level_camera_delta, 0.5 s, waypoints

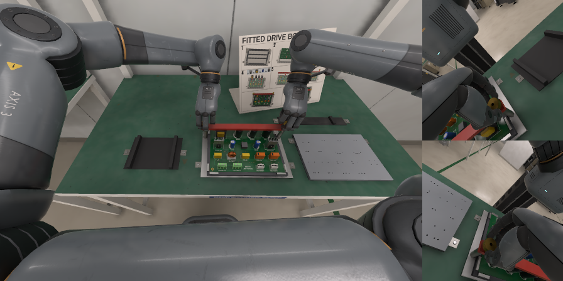R 274 390 336, 0 100 0, -19 0 -98, 17, tips 14 29 123, 25 65 124, 6 61 123, -13 40 63. L -24 390 340, 1 100 0, 10 0 99, 19, tips 17 -30 123, 25 -66 124, 6 -66 124, -13 -40 65. Base. Head -3 56. Camera 475, 0 83 56, 100 0 0

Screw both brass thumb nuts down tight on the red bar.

R504500500500623500485t507528490i499484494m500489496r500501495 L501500498502611500484t504471488i499516495m500516493r500500494 B500500500
